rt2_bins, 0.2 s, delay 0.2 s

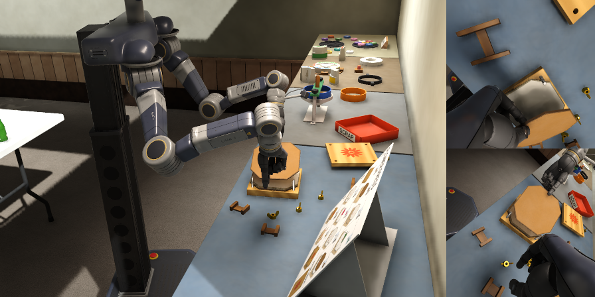R 451 -402 1002, -4 -20 -98, 19 96 -20, 10, tips 15 29 124, 16 64 126, 6 43 74, -10 40 66, -22 39 60. L 505 -102 985, -13 -92 -37, -1 -38 93, 0, tips 15 -38 124, 17 -53 125, 7 -44 65, -11 -42 58, -22 -42 52. Base. Camera 394 -1524 1658, -5 90 -44, 100 3 -5

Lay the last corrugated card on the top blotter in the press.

0 128 128 128 128 128 128 227 128 128 128 128 128 128 128 128 128 128 128 128 128 128 128 127 126 125 142 128 126 254 128 128 128 128 128 128 128 128 128 128 128 128 128 128 128 128 128 128
